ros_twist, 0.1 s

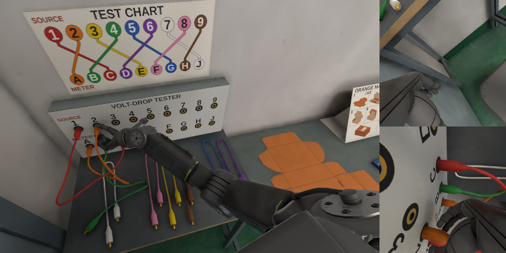R 660 74 1081, 74 62 26, 1 37 -93, 30, tips 13 18 104, 20 60 105, 5 60 105, -8 34 55, -18 33 50. L 124 223 792, -34 6 -94, -94 4 34, 81, tips 13 10 103, 18 -89 104, 3 -90 105, -11 -90 102, -24 -88 86. Base. Head -26 47. Camera 124 -33 1573, 61 -30 -73, -43 -90 0

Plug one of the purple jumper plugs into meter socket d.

right_twist: {linear: {x: -0.041, y: -0.095, z: 0.137}, angular: {x: -0.05, y: -0.07, z: 0.08}}
right_gripper: {position: 0.030}
right_thumb: {thumb_x: 0.000, thumb_y: 0.000, thumb_z: 0.000}
right_index: {index_x: 0.000, index_y: 0.000, index_z: 0.000}
right_middle: {middle_x: 0.000, middle_y: 0.000, middle_z: 0.000}
right_ring: {ring_x: 0.000, ring_y: 0.000, ring_z: 0.000}
right_little: {little_x: 0.000, little_y: 0.000, little_z: 0.000}
left_twist: {linear: {x: 0.000, y: 0.000, z: 0.000}, angular: {x: 0.00, y: 0.00, z: 0.00}}
left_gripper: {position: 0.081}
left_thumb: {thumb_x: 0.000, thumb_y: 0.000, thumb_z: 0.000}
left_index: {index_x: 0.000, index_y: 0.000, index_z: 0.000}
left_middle: {middle_x: 0.000, middle_y: 0.000, middle_z: 0.000}
left_ring: {ring_x: 0.000, ring_y: 0.000, ring_z: 0.000}
left_little: {little_x: 0.000, little_y: 0.000, little_z: 0.000}
cmd_vel: {linear: {x: 0.000, y: 0.000}, angular: {z: 0.00}}
head: {pan: 0.00, tilt: 0.00}
